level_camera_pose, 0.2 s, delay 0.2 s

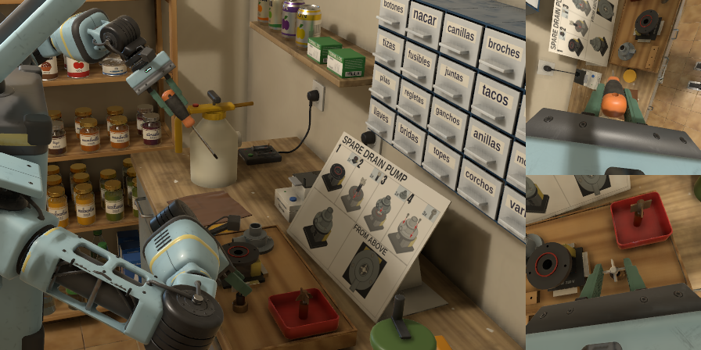R -18 778 1160, 61 76 22, 34 -1 -94, 37. L -188 531 1530, 62 77 -13, -76 56 -32, 32. Base. Camera 877, 1 42 91, 100 -3 0
R495695540561576522534499406037 L453633632562577487424556468032 B500500500

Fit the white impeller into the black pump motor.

R495691540561576522534499406000 L453633632562577487424556468000
